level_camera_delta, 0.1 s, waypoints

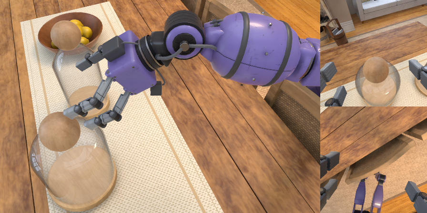R 189 436 1019, 0 100 0, 40 0 92, 128. L -183 439 406, -87 49 -8, -14 -8 99, 128. Camera 813, -3 77 64, 100 3 0

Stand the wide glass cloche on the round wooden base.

done
